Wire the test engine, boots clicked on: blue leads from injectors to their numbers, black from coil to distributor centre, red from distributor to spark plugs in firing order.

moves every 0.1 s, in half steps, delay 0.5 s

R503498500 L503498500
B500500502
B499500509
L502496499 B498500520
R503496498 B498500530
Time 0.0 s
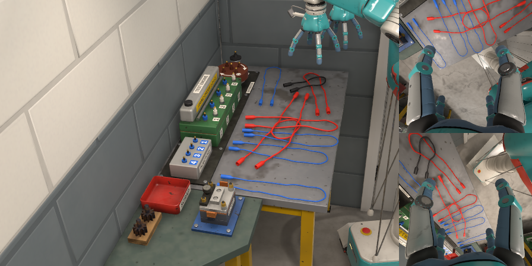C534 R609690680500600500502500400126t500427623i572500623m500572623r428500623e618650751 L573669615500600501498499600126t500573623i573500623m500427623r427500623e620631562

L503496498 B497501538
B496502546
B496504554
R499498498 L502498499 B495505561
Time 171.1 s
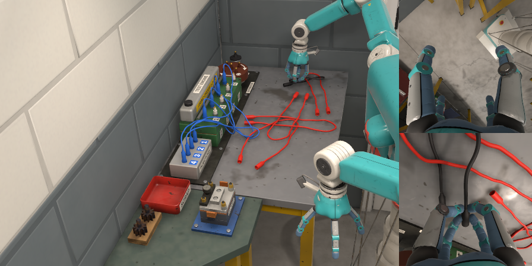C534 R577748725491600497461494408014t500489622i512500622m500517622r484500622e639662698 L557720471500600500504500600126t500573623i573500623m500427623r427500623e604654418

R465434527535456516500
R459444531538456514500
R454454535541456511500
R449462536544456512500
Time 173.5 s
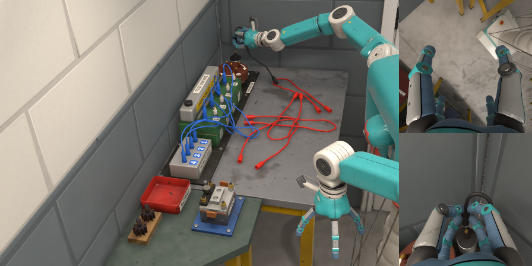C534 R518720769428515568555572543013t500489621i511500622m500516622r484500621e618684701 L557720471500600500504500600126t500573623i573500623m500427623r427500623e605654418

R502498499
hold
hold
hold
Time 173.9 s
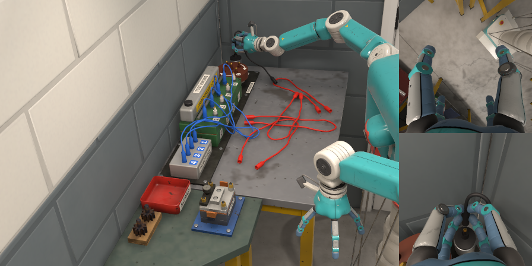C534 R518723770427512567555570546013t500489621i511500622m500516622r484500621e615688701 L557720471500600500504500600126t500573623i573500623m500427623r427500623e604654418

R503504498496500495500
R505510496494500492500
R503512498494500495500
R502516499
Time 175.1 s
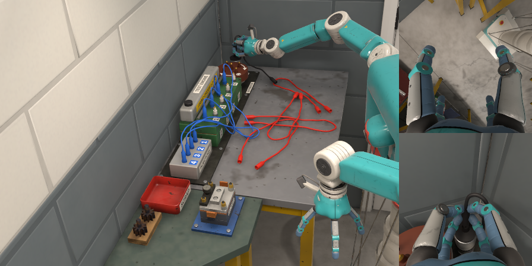C534 R518728769428517567557570544013t500489621i511500622m500516622r484500621e614689701 L557720471500600501504499600126t500573623i573500623m500427623r427500623e604654418

hold
R501528502498500497500
R501542502
R501556502495500494500
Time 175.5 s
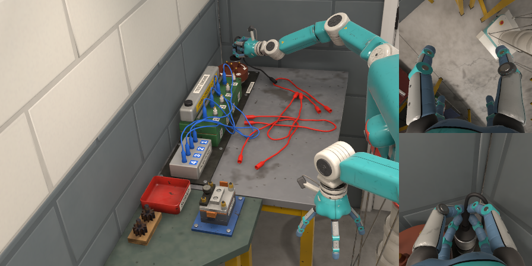C534 R518729769428517567557570544013t500489621i511500622m500516622r485500621e614690701 L557720471500600501504499600126t500573623i573500623m500427623r427500623e604654418

R501566502
R501560502
R501556502
R500530503
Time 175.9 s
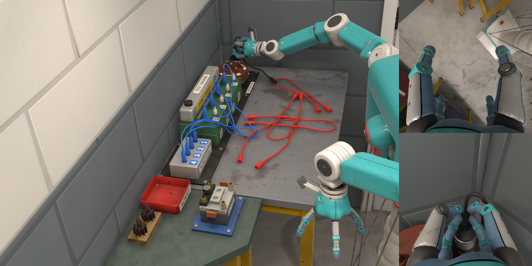C534 R518730769428516568557570544013t500489622i511500622m500516622r485500621e613691701 L557720470500600501504499600126t500573623i573500623m500427623r427500623e604654418

R500504503
R501494502
R501490502
R501490502
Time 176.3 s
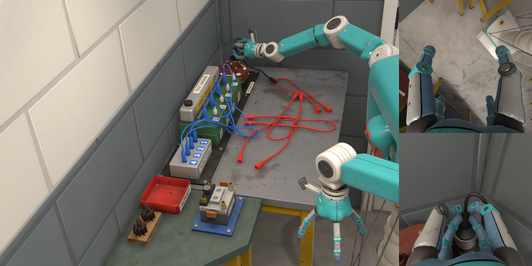C534 R518731769429515568556570544013t500489622i512500622m500516622r485500621e612693700 L558720470500600501504499600126t500573623i573500623m500427623r427500623e604654418

hold
R501490502500500500500
hold
hold
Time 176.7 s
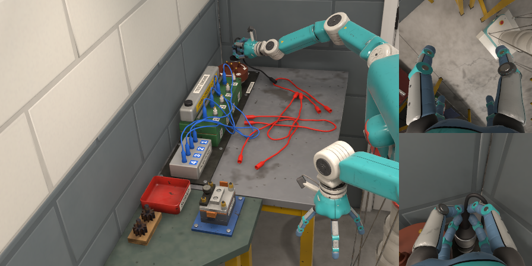C534 R518731769428520567559569542013t500489621i511500621m500516622r484500621e614690701 L557720471500600500504500600126t500573623i573500623m500427623r427500623e604654418

R501492502t500518488i474500481m500472482r526500483
Rt500511493i482500488m500480488r519500489
Rt500496499i500500497m500496497r503500497
R504490499t500486501i513500501m500509501r491500501
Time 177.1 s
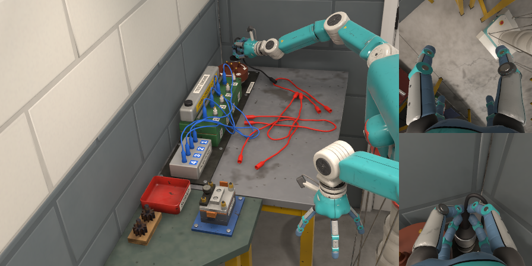C534 R518731769428521567559569542013t500489621i511500621m500516622r484500621e614689701 L557720471500600500504500600126t500573623i573500623m500427623r427500623e604654418

R508486494t500484502i516500502m500511502r489500502
R513486488t500486502i517500503m500511502r490500502
R518488484t500495501i514500502m500506501r495500501
R524484482i511500501m500501500
R529476475r501500500
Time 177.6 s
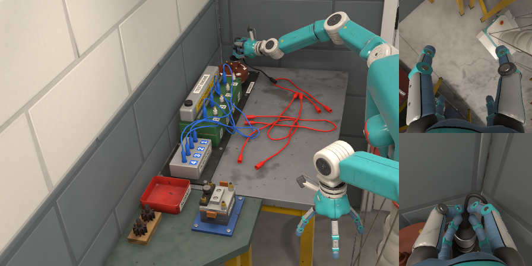C534 R518731769428521567559569542014t500488621i512500621m500516622r484500621e614689701 L557720471500600500504500600126t500573623i573500623m500427623r427500623e604654418

R533472470t500501500i504500501r501500500
R534472469i497500500
R534472469i495500500
R534472469i495500500
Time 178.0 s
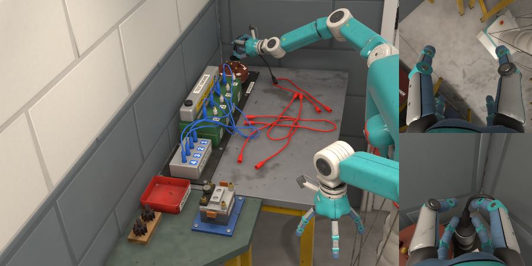C534 R520728767428520567559569542041t500472623i525500623m500527623r473500623e617686701 L557720471500600500504500600126t500573623i573500623m500427623r427500623e604654418

R531472471
R519482483i498500500
R508492494
hold
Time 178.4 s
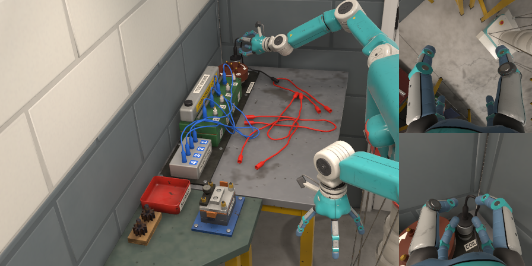C534 R527723761429520567559569542039t500473623i532500624m500526623r474500623e624677702 L557720471500600500504500600126t500573623i573500623m500427623r427500623e604654418

R500498500
R502498499
R509504496498500501500
R520512493494502505500
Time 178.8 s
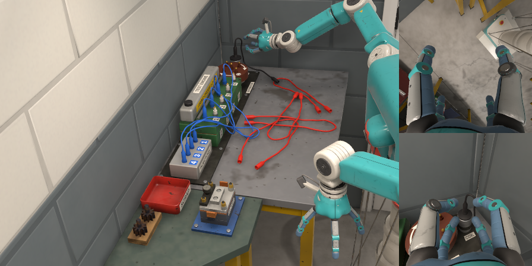C534 R533718755428520567559569542039t500474623i527500624m500526623r474500623e631670701 L557720471500600500504500600126t500573623i573500623m500427623r427500623e604654418

R524514492476506515500
R522512493459512526500
R521510494445516534500
R519510495438520537500
R518510494436522538500
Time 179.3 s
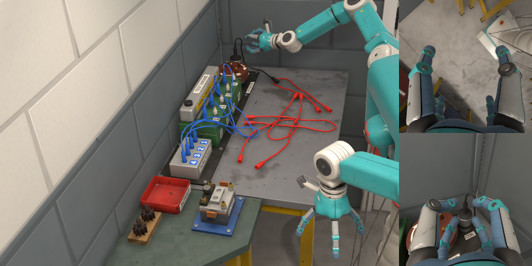C534 R534718755428520567559569542039t500474623i526500623m500526623r474500623e631670701 L557720471500600500504500600126t500573623i573500623m500427623r427500623e604654418

R516508495436526538500
R514508495438528537500
R512506496438530537500
R512506496438532537500
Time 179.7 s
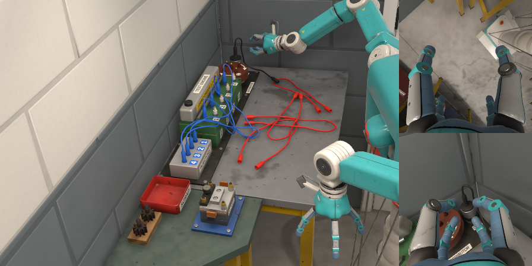C534 R538722753430526566547587516039t500474623i526500623m500526623r474500623e633667700 L557720471500600500504500600126t500573623i573500623m500427623r427500623e604654418

R512506496439534536500
R512506496441534535500
R512506496441536535500
R512506499441540535500
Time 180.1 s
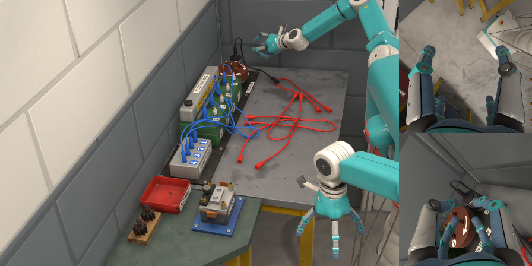C534 R542725752432537564519592466039t500474623i526500623m500526623r474500623e635665699 L557720471500600500504500600126t500573623i573500623m500427623r427500623e604654418

R510506497443542534500
R510506497444544532500
R510506497446544531500
R510506497446546531500
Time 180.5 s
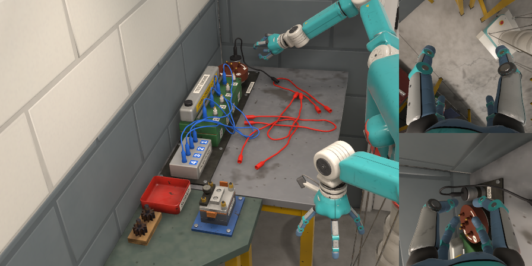C534 R544727751436548560482567428039t500474623i526500623m500526623r474500623e637663699 L557720471500600500504500600126t500573623i573500623m500427623r427500623e604654418

R509506498447548530500
R509506498448550527500
R509508496448552527500
R509508496451554528500
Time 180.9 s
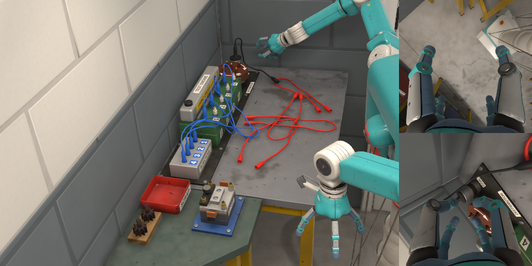C534 R546729751441558556446523419039t500474623i526500623m500526623r474500623e637662699 L557720471500600500504500600126t500573623i573500623m500427623r427500623e604654418

R508508497451554528500
R507506500451556525500
R509506498453558524500
R509508498454560522500
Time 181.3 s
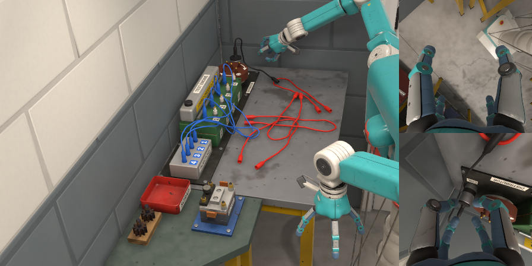C534 R548731750446566552420478444039t500474623i526500623m500526623r474500623e637662699 L557720471500600500504500600126t500573623i573500623m500427623r427500623e604654418

R509508498456560521500
R506508498457562520500
R506508498459564519500
R507508500461564517500
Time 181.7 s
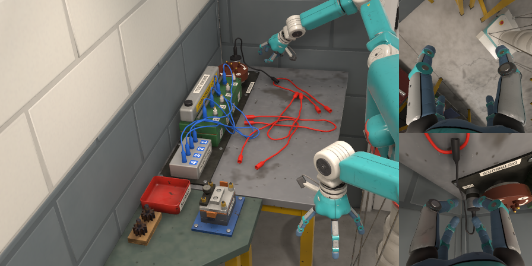C534 R550733749452575546415448494039t500474623i526500623m500526623r474500623e636663699 L557720471500600500504500600126t500573623i573500623m500427623r427500623e604654418

R509508498462566516500
R508508497464568515500
R506508498465568514500
R504510499465568514500
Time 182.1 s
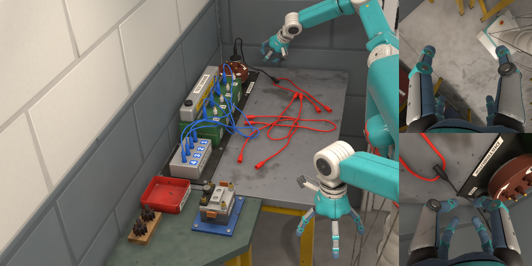C534 R552736749459582539434443549039t500474623i526500623m500526623r474500623e635664699 L557720471500600500504500600126t500573623i573500623m500427623r427500623e604654418

R504510499467570513500
R507510500469572509500
R507512500470572507500
R506512501473572508500e478510501
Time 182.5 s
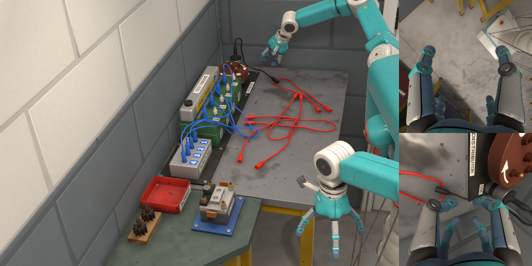C534 R553738748466588533476458587039t500474623i526500623m500526623r474500623e633666700 L557720471500600500504500600126t500573623i573500623m500427623r427500623e604654418

R504514499475574507500
R504512499475574504500
R506518498477574503500
R503518500478576501500
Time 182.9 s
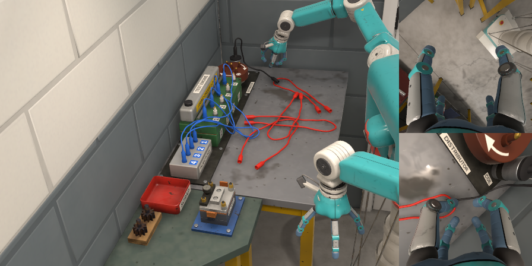C534 R555741748474593526528482594039t500474623i526500623m500526623r474500623e629670701 L557720471500600500504500600126t500573623i573500623m500427623r427500623e604654418

R503518500480574500500
R503518500483568501500
R503520500486560498500
R503516500490546497500
